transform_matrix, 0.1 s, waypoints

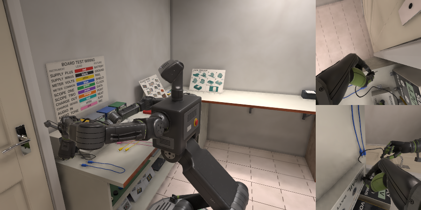R 478 255 58, 68 32 -66, -42 91 1, 0, tips 15 36 123, 16 56 125, 6 45 63, -11 43 56, -22 42 51. L 442 413 100, 50 -51 -70, 23 -71 67, 1, tips 18 -35 124, 17 -57 126, 7 -45 62, -10 -43 56, -22 -42 51. Base. Camera -450 915 665, 52 -79 -32, -84 -54 -2
right matrix: -0.600 -0.425 0.678 0.478 -0.274 0.905 0.325 0.255 -0.752 0.009 -0.659 0.058; gripper: 0.000; thumb: 0.015 0.036 0.123; index: 0.016 0.056 0.125; middle: 0.006 0.045 0.063; ring: -0.011 0.043 0.056; little: -0.022 0.042 0.051
left matrix: 0.839 0.226 0.496 0.442 0.491 -0.708 -0.508 0.413 0.236 0.669 -0.704 0.100; gripper: 0.001; thumb: 0.018 -0.035 0.124; index: 0.017 -0.057 0.126; middle: 0.007 -0.045 0.062; ring: -0.010 -0.043 0.056; little: -0.022 -0.042 0.051
base: 0.000 0.000 0.000

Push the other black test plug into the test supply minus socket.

right matrix: -0.606 -0.418 0.676 0.479 -0.280 0.908 0.311 0.252 -0.744 0.000 -0.668 0.047; thumb: 0.021 0.071 0.105; index: 0.024 0.020 0.103; middle: 0.006 0.045 0.064; ring: -0.010 0.043 0.057; little: -0.021 0.042 0.051
left matrix: 0.838 0.226 0.497 0.443 0.490 -0.712 -0.503 0.413 0.240 0.665 -0.707 0.100; gripper: 0.000; thumb: 0.018 -0.050 0.119; index: 0.019 -0.041 0.119; middle: 0.007 -0.044 0.063; ring: -0.011 -0.042 0.056; little: -0.022 -0.042 0.050
